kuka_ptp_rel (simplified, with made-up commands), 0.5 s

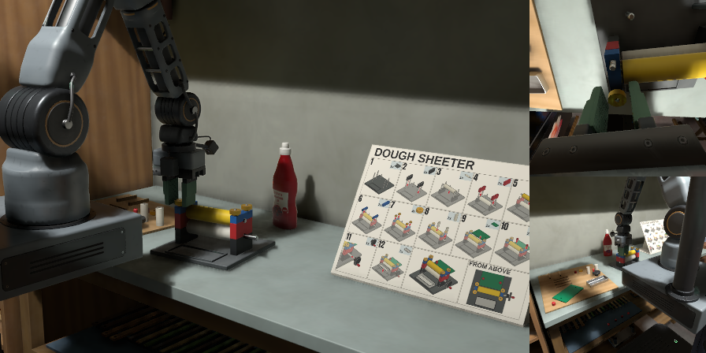R joints -5 22 133 0 25 170, 387 26 109, 0 0 -100, 26 -97 0, 30. Torso joints 450. Base. Camera -605 -1067 483, 74 64 -22, 66 -75 0

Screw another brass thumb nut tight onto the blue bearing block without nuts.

PTP_REL {A1 0.02, A2 0.00, A3 0.03, A4 0.26, A5 -0.09, A6 -54.09}
